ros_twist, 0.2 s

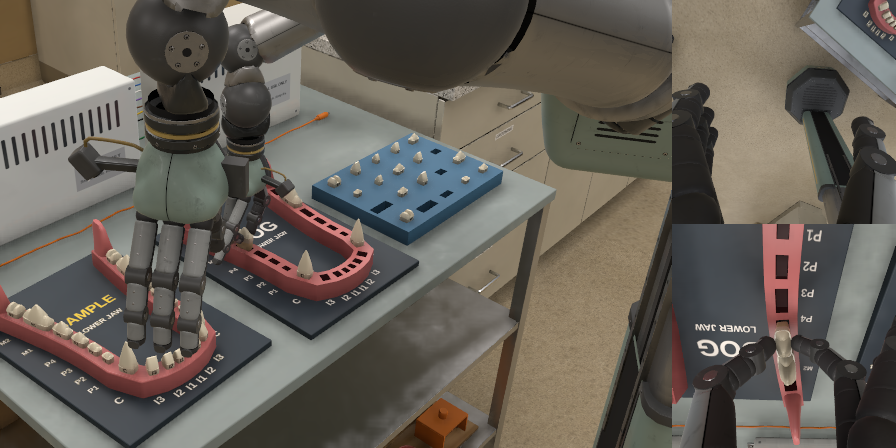R 534 -256 77, 1 0 -100, 39 92 0, 12, tips 0 -16 145, 23 97 134, 0 14 147, -23 92 137. L 425 318 403, 0 0 -100, 0 -100 0, 126, tips 0 76 145, 23 -74 147, 0 -74 147, -23 -74 147. Base. Camera 203 929 882, 13 -83 -54, -98 -18 5

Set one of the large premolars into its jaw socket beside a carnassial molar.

right_twist: {linear: {x: -0.002, y: 0.002, z: -0.020}, angular: {x: 0.00, y: 0.00, z: 0.00}}
right_gripper: {position: 0.000}
right_thumb: {thumb_x: 0.000, thumb_y: 0.000, thumb_z: 0.000}
right_index: {index_x: 0.000, index_y: 0.000, index_z: 0.000}
right_middle: {middle_x: 0.000, middle_y: 0.000, middle_z: 0.000}
right_ring: {ring_x: 0.000, ring_y: 0.000, ring_z: 0.000}
left_twist: {linear: {x: 0.002, y: 0.001, z: -0.001}, angular: {x: 0.00, y: 0.00, z: 0.00}}
left_gripper: {position: 0.126}
left_thumb: {thumb_x: 0.000, thumb_y: 0.000, thumb_z: 0.000}
left_index: {index_x: 0.000, index_y: 0.000, index_z: 0.000}
left_middle: {middle_x: 0.000, middle_y: 0.000, middle_z: 0.000}
left_ring: {ring_x: 0.000, ring_y: 0.000, ring_z: 0.000}
cmd_vel: {linear: {x: 0.000, y: 0.000}, angular: {z: 0.00}}
